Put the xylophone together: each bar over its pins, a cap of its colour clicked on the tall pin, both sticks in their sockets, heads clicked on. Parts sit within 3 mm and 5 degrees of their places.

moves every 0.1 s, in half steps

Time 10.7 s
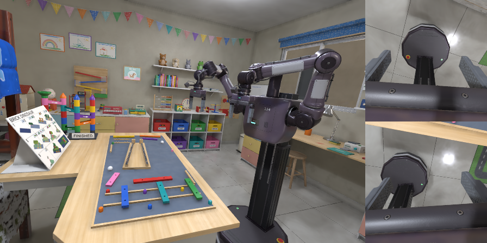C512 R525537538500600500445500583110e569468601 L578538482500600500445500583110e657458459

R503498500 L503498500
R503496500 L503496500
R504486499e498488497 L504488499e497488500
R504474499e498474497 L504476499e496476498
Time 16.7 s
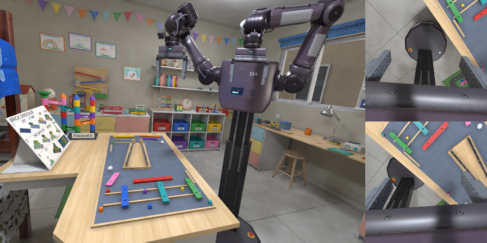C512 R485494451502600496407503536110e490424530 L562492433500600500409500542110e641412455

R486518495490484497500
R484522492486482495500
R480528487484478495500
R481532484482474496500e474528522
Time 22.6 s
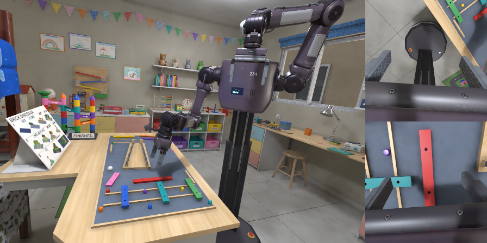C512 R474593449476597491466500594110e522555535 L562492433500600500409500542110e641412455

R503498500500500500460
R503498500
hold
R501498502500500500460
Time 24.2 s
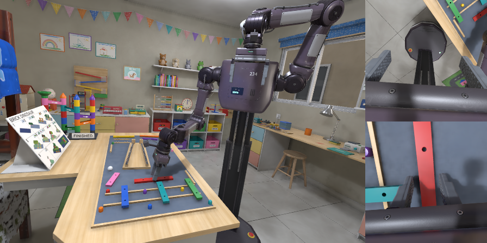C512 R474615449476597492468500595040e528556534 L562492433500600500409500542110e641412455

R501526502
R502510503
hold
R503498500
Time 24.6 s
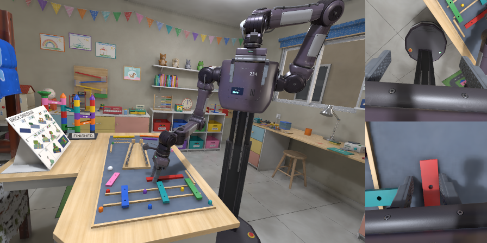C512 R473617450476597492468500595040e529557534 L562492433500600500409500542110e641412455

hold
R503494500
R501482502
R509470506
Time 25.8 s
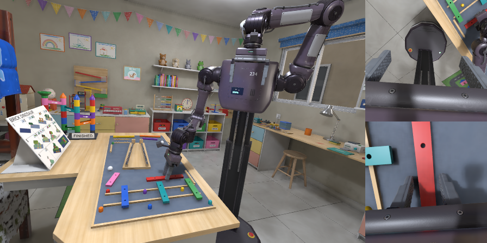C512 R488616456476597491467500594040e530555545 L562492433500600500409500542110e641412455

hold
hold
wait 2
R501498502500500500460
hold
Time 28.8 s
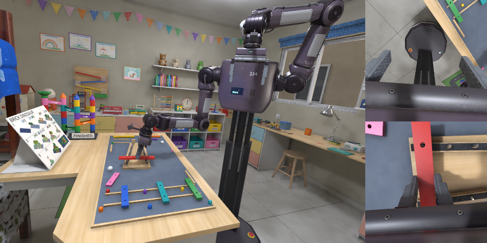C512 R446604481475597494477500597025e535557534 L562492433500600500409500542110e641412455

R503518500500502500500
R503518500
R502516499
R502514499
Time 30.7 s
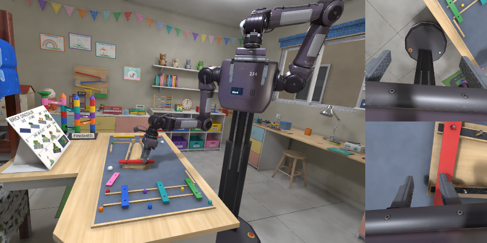C512 R458603473477597488454500589040e541557536 L562492433500600500409500542110e641412455

R598500441500438497500
R597502442502440499500
R595502443502440499500
R595500443500438497500
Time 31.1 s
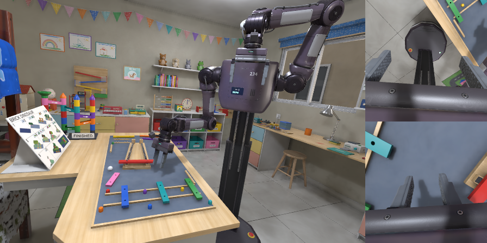C512 R479604460486597481419500558040e547556538 L562492433500600500409500542110e641412455

R597500442500438497500
R598500444502438499500
R598502447502440499500
R596500445502440499500
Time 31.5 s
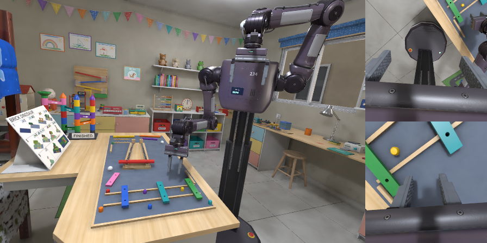C512 R501604447497598478401500514040e549556536 L562492433500600500409500542110e641412455

R593500447502442499500
R587500452500446500500
R568500464500458500500
R543500478500472500500
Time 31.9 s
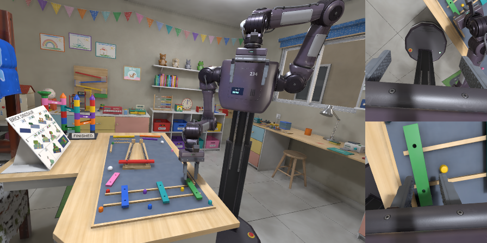C512 R519605437505598480403500474040e548556532 L562492433500600500409500542110e641412455

R522500489500486500500
hold
hold
R500498503
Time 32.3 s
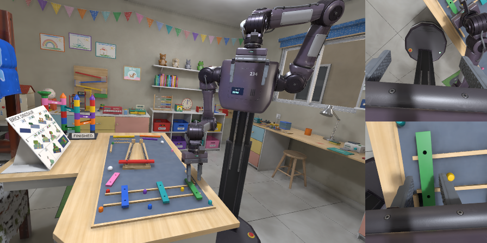C512 R522605435506598481405500468040e548556531 L562492433500600500409500542110e641412455

hold
hold
R500500503
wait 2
R501508502
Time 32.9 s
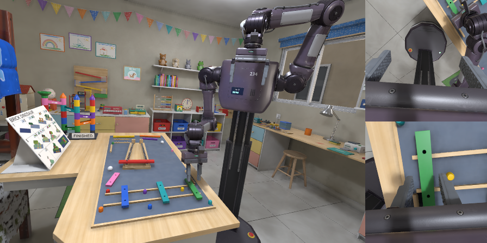C512 R521605435506598480405500469040e548556531 L562492433500600500409500542110e641412455

R500520503
R500532503
R500538503
R501534502
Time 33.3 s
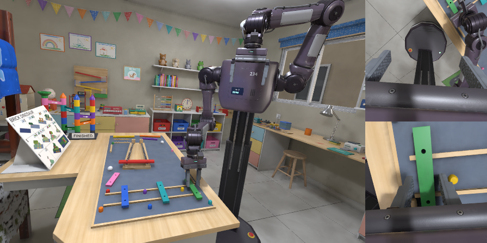C512 R521613435506598481405500469040e546557532 L562492433500600500409500542110e641412455

R501524502
R501512502
hold
hold
R501498502500498500460
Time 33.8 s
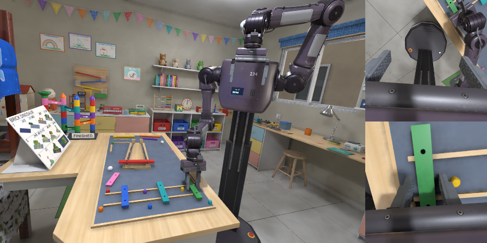C512 R521615435506598480405500468040e545557532 L562492433500600500409500542110e641412455

hold
hold
hold
hold
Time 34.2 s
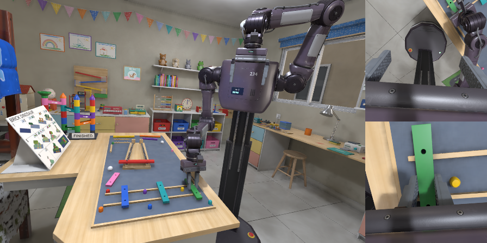C512 R521615435507598481405500468025e545557532 L562492433500600500409500542110e641412455

hold
R501496502
R501480502
R498462504500504500500
R480448517500516500500
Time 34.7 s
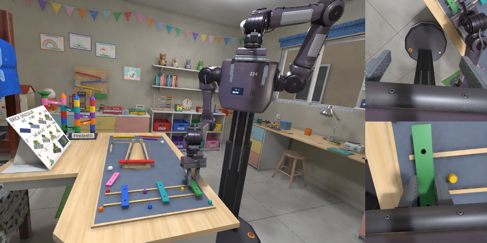C512 R520610436506598480404500470025e546557532 L562492433500600500409500542110e641412455

R459444538500532500500
R434460562499544498500
R413482581500550500500
R405496589504554505500
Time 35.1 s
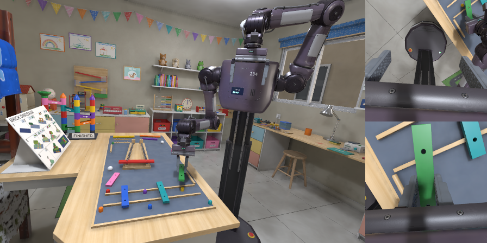C512 R504602451499598479400500505025e553555537 L562492433500600500409500542110e641412455

R400500590504556509500
R400500590507554512500
R401498592510554513500
R403498593510554513500
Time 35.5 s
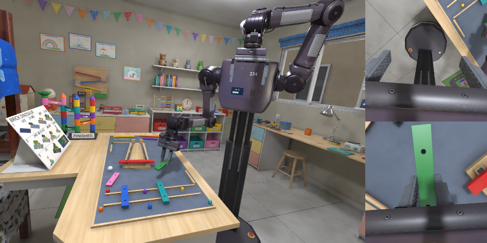C512 R482603470484598489411491545025e549554546 L562492433500600500409500542110e641412455

R404498595507554510500
R405498594505554506500
R406498591500554503500
R406498588494554499500
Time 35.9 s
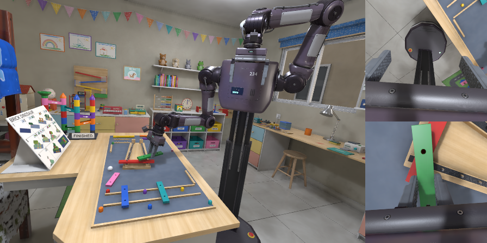C512 R460603491478598498437488577025e546554546 L562492433500600500409500542110e641412455

R409498586488554497500
R413498583484552495500
R421498575482548496500
R444498555489534498500
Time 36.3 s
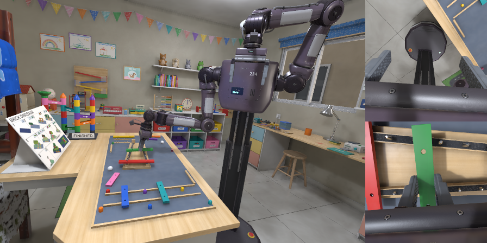C512 R442603508481598494470500595025e543557528 L562492433500600500409500542110e641412455

R466498535497520500500
R483498518500510500500
hold
R504498499
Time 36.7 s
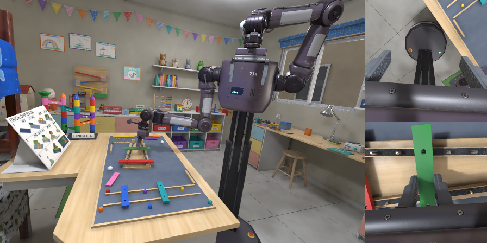C512 R438603511481598495477501597025e539557526 L562492433500600500409500542110e641412455

hold
hold
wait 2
R504498499
hold
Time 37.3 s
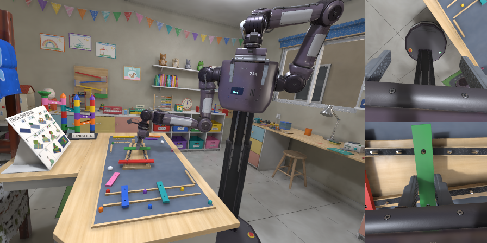C512 R439603511481598495476501597025e539557526 L562492433500600500409500542110e641412455

hold
hold
R501508502
R501516502500500503500
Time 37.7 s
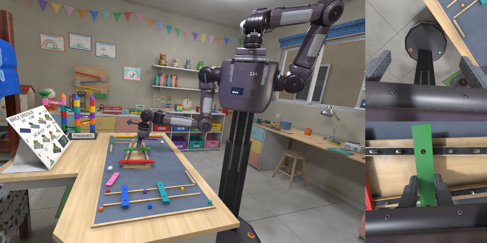C512 R439604511480598495476501597025e539557526 L562492433500600500409500542110e641412455

R503520500
R503520500
R503518500
R501514502
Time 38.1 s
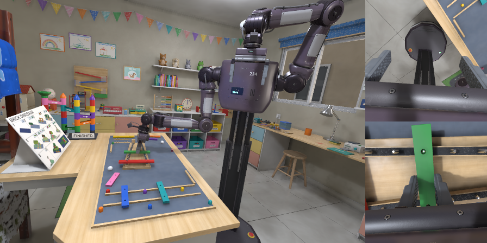C512 R439609511480598495476500597025e540557526 L562492433500600500409500542110e641412455

R501508502
hold
hold
R503498500500500500515
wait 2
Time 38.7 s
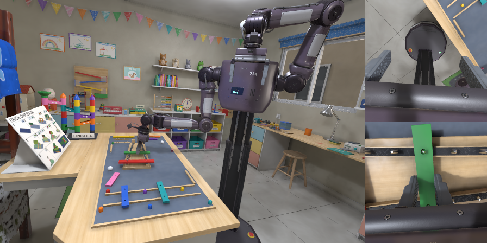C512 R439609511480598495476500597025e540557526 L562492433500600500409500542110e641412455

hold
hold
hold
R503490500
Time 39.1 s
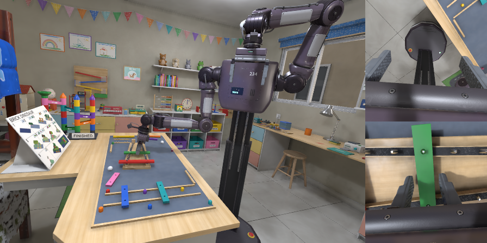C512 R439609511480598495476500597040e540557526 L562492433500600500409500542110e641412455

R503472500
R513468478500510500500
R533476438500528500500
R551488409500542500500
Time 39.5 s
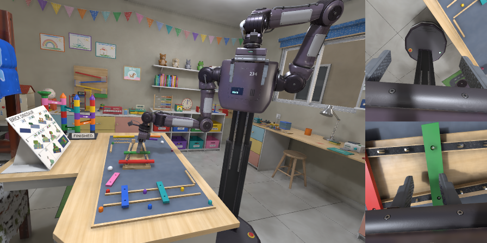C512 R442604504479598497486500599040e540557531 L562492433500600500409500542110e641412455

R560496397500550500500
R563500390500554500500
R566502388500556500500
R566500388499556498500
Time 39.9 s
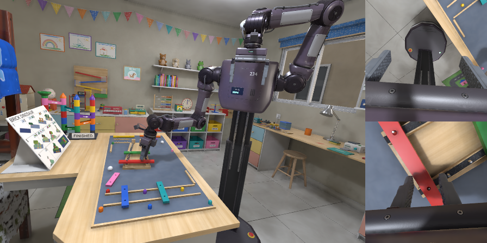C512 R455604481479598506526500597040e528555542 L562492433500600500409500542110e641412455

R564500389497556500500
R563498388498554501500
R563496390500554500500
R564496389499556498500
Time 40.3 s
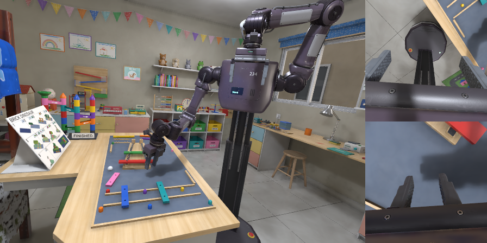C512 R469605456483598514564500577040e512553528 L562492433500600500409500542110e641412455

R565498386497556500500
R563498390498552501500
R560496397498550501500
R552496416497542500500
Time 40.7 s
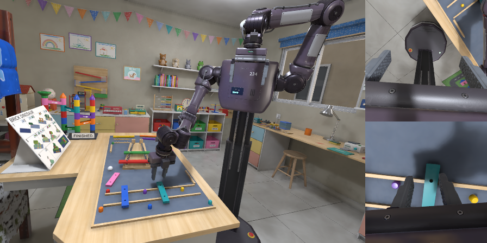C512 R483605432490598519589500545040e512549504 L562492433500600500409500542110e641412455

R537496442499528498500
R520498470500516500500
R507498490
hold
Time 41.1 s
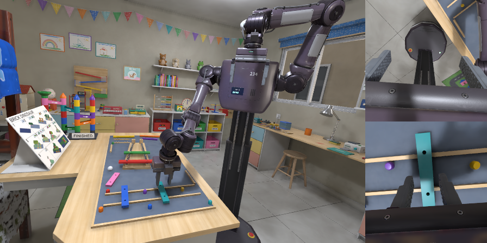C512 R488605424493598521595500532040e516545494 L562492433500600500409500542110e641412455

hold
hold
hold
hold
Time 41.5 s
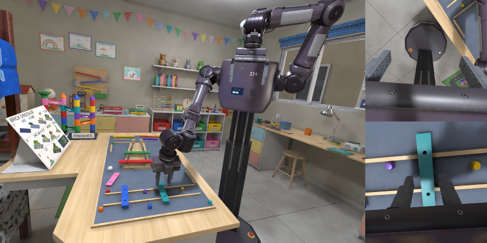C512 R488605424493598520595500532040e516546494 L562492433500600500409500542110e641412455

hold
hold
R501506504
R501518504
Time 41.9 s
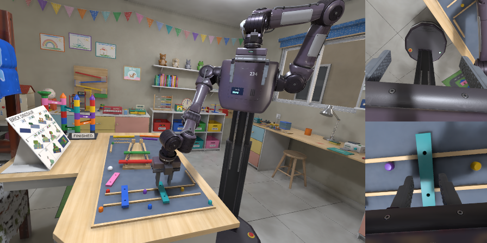C512 R487606424493598520595500532040e516546494 L562492433500600500409500542110e641412455

R501530504499500498500
R500536503
R501532502
R501522502
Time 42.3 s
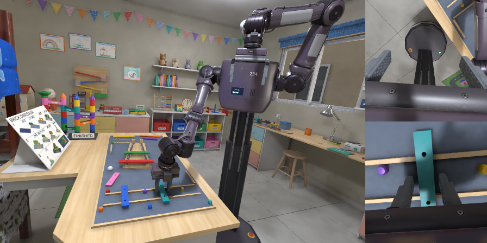C512 R487614424494598520595499532040e520546492 L562492433500600500409500542110e641412455

R501510502
hold
hold
R502498503498500501460
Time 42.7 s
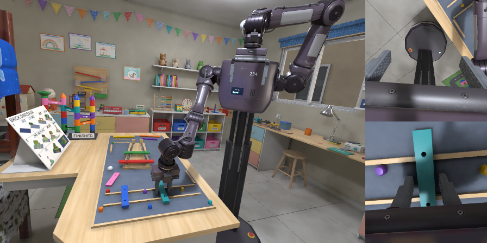C512 R487615424494598520595500532040e521546492 L562492433500600500409500542110e641412455

hold
hold
hold
hold
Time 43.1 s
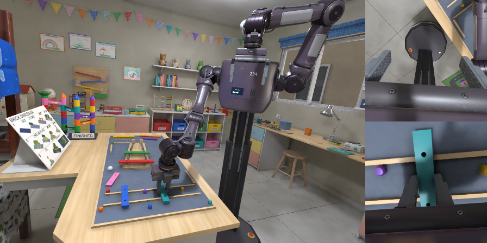C512 R488615424493598519595500532025e521546492 L562492433500600500409500542110e641412455

hold
R500496503
R500480503
R499462506500498500500
R486448525500486500500
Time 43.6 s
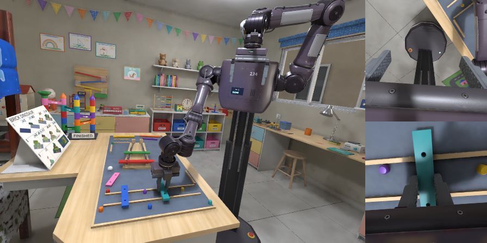C512 R487611424493598519595500533025e519547494 L562492433500600500409500542110e641412455

R474444552500472500500
R460460583502460499500
R448482607502454499500
R441494617502452499500
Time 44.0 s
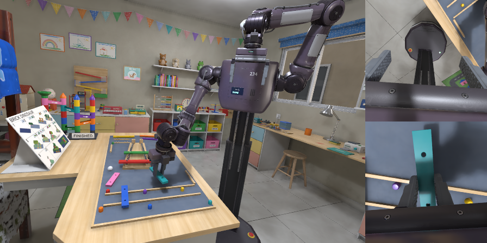C512 R478602441488598516582500557025e510551514 L562492433500600500409500542110e641412455

R441498617501452502500
R442498616501452502500
R441498614501452502500
R441498612500450500500
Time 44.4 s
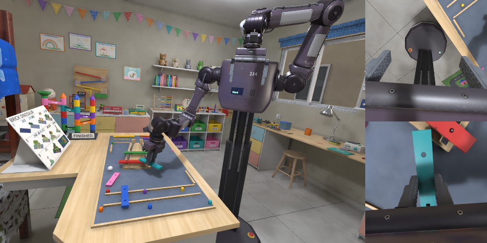C512 R465602466483598511555501583025e515553537 L562492433500600500409500542110e641412455

R443498613500450500500
R443498613501452502500
R443498613501452502500
R443498613501452502500
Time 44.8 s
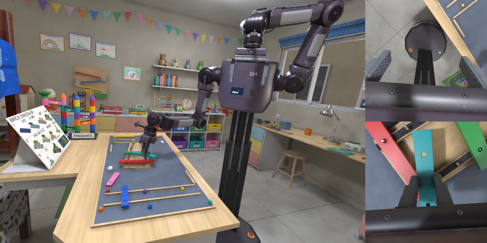C512 R451602492480598503521501598025e534556542 L562492433500600500409500542110e641412455

R444500612501452502500
R446500608501454502500
R452500596500458500500
R467500570500468500500
